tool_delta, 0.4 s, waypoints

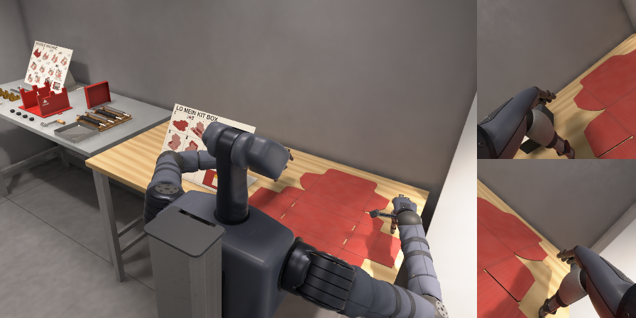R 590 855 1098, 16 87 47, 28 -50 82, 96, tips 14 -11 123, 21 106 124, 4 106 125, -13 107 122, -28 104 102. L 204 805 1337, 28 89 35, -55 45 -70, 96, tips 15 12 123, 21 -106 124, 4 -106 125, -13 -107 122, -28 -104 102. Base. Camera 1696, 1 50 87, 100 -2 0

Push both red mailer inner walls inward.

R499497505500500500500t502498500r500500500 L479503541506500501500 B500500500
